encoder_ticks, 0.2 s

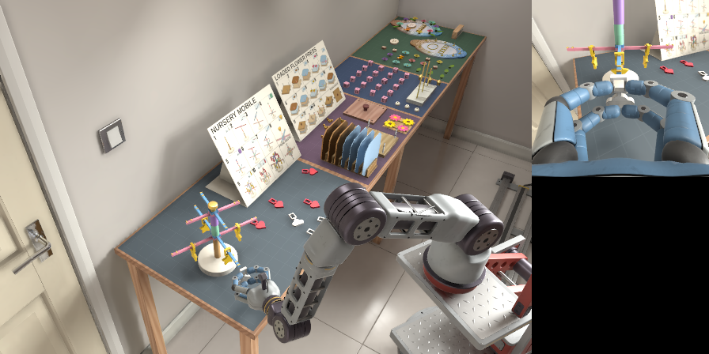R joints 4 59 106 85 -74 74, 812 -276 894, 10 -96 -24, -99 -10 0, 15, tips 18 -17 131, 18 14 131, -18 9 128, -18 -8 128. Torso joints 441. Base. Camera 1164 559 2047, -34 -68 -64, -89 45 0
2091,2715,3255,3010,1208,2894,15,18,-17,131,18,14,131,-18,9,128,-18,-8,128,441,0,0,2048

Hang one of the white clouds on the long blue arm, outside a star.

2104,2714,3247,3008,1218,2883,0,18,-12,128,18,8,127,-18,9,128,-18,-9,128,441,0,0,2048
